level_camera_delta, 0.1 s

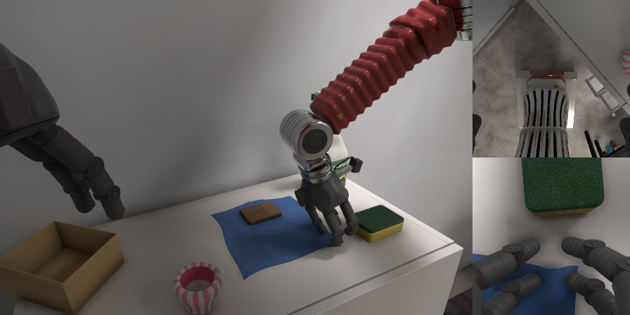R 185 405 529, 32 94 11, 34 -1 -94, 18, tips 18 -17 147, 18 17 147, -18 21 147, -18 -18 147. L -165 151 182, 0 100 0, 37 0 93, 126, tips 18 74 147, 18 -74 147, -18 -74 147, -18 74 147. Camera 427, -2 40 92, 100 5 0

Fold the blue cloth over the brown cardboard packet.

R499502505500500500491t500505500i500495500m500494500r500505500 L500500501
